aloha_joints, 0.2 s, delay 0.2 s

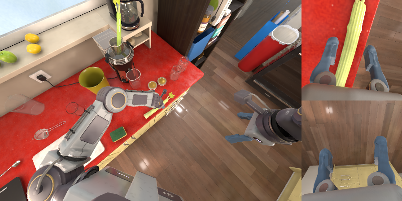R joints 168 29 42 107 70 -57 80, 337 -217 432, 8 4 -100, 95 -31 7, 72. L joints 95 -3 36 72 26 -4 143, 473 35 42, 29 -17 -94, -52 -85 0, 44. Torso joints 662. Base. Camera 213 18 759, 34 12 -93, 33 -94 0
[1.664, -0.057, 0.628, 1.257, 0.451, -0.072, 2.503, 0.61, 2.925, 0.506, 0.725, 1.866, 1.216, -0.990, 1.394, 1.00, 0.662, 0.000, 0.000, 0.000]

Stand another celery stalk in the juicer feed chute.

[1.561, -0.105, 0.604, 1.105, 0.431, -0.102, 2.475, 0.54, 2.925, 0.507, 0.725, 1.866, 1.215, -0.990, 1.395, 1.00, 0.662, 0.000, 0.000, 0.000]
